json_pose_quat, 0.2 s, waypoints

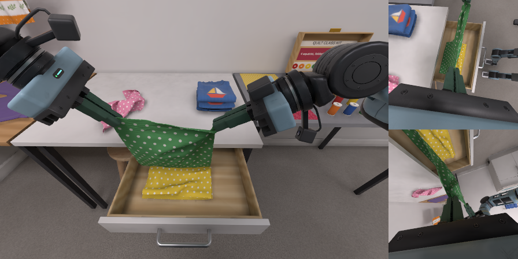R 471 -54 1001, 12 81 -58, -98 17 4, 2. L 467 161 1017, 21 -49 -85, -97 1 -24, 2. Base. Head 0 42. Camera 232 0 1201, 74 0 -67, 0 -100 0
{"right": {"position": [0.471, -0.054, 1.001], "rotation": [0.341, -0.566, 0.685, 0.308], "gripper": 0.002}, "left": {"position": [0.467, 0.161, 1.017], "rotation": [0.094, 0.654, -0.704, 0.261], "gripper": 0.002}, "base": [0.000, 0.000, 0.000], "head": [0.000, 0.733]}

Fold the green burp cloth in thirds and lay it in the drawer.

{"right": {"position": [0.454, -0.054, 0.989], "rotation": [0.345, -0.572, 0.677, 0.310], "gripper": 0.001}, "left": {"position": [0.448, 0.163, 1.005], "rotation": [0.095, 0.654, -0.705, 0.259], "gripper": 0.000}}
